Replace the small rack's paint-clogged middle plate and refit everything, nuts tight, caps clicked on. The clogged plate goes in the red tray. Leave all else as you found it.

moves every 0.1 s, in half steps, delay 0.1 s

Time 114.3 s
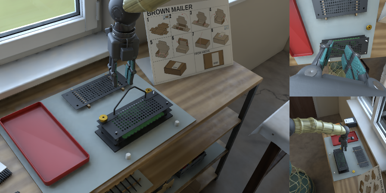C541 R495649438500600501597500523036e584519396

R458542439500608500500e410518397
R461552446500608500500
R474554460498602501500
R485550476498594501500e442530447
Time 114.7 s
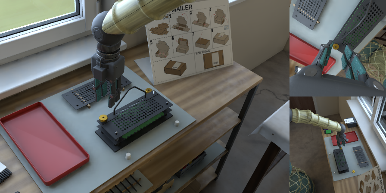C541 R486659425500600500583500444036e564523373

R493544488500584500500e468520492
R497538495500570500500e490512524
R499524498500546500500e501506527
R500510500500520500500
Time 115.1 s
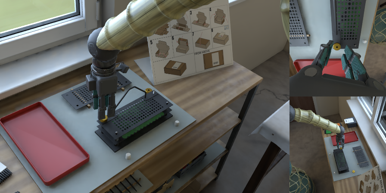C541 R485668423500600500538500408036e555527368

R499500498
hold
hold
R501508502
